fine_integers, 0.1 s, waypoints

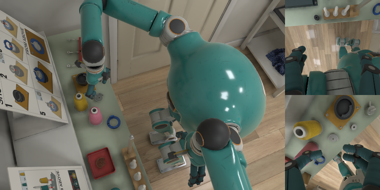R 430 -118 98, 0 1 -100, -63 -78 -1, 45, tips 0 -32 129, 12 30 131, -12 30 130. L 220 247 233, 0 0 -100, 0 -100 0, 126, tips 0 75 145, 12 -74 147, -12 -74 147. Base. Camera 462 362 989, -20 -41 -89, -96 26 9
43010,-11832,9776,-29518,10496,82,4491,0,-3156,12940,1151,3049,13060,-1152,3041,13044,21966,24693,23280,31392,-5,-19,12610,0,7514,14544,1151,-7403,14656,-1152,-7403,14656,0,0,0

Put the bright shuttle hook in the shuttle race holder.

42709,-12696,5128,-29604,10306,102,4488,0,-3123,12934,1152,3091,13048,-1152,3082,13032,22013,24780,23300,31417,0,22,12610,0,7515,14544,1151,-7403,14656,-1152,-7404,14656,-11,-18,-4
